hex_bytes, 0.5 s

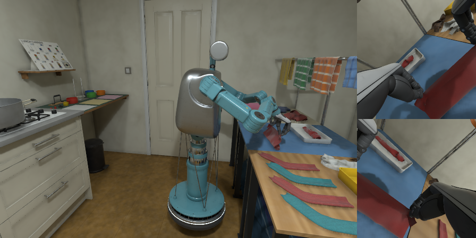R 651 440 1148, 0 100 0, 97 0 -24, 0, tips 14 39 126, 20 51 126, 5 49 126. L 683 441 1337, -1 100 0, -99 -1 15, 0, tips 12 -40 125, 19 -47 124, 4 -49 125. Base. Camera 1322, 0 29 96, 100 0 0

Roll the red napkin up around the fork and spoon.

80A93891E800800800FE780080080080080080080080080080D6D1929800800800FFF800800800800800800800800800800800800
